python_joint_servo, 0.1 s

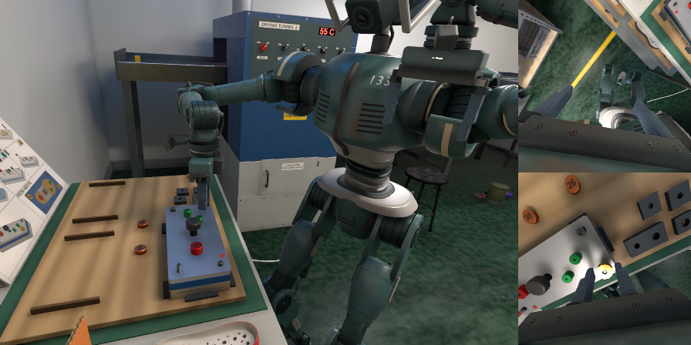R joints 71 49 -76 116 -102 95 -71, 402 -187 84, 0 0 -100, -69 -72 0, 36. L joints 122 56 -69 136 -42 106 -89, 215 193 334, 0 0 -100, 0 -100 0, 110. Torso joints 387. Base. Camera 772 347 444, -66 -63 -40, -71 70 6
right.servo_j([1.231, 0.852, -1.322, 2.022, -1.776, 1.660, -1.248])
right.gripper.move(0.036)
left.servo_j([2.121, 0.984, -1.202, 2.381, -0.728, 1.854, -1.554])
left.gripper.move(0.110)
torso.move(0.387)
base.move(0.000, 0.000, 0.000)

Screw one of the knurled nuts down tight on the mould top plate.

right.servo_j([1.252, 0.851, -1.347, 2.016, -1.762, 1.650, -1.771])
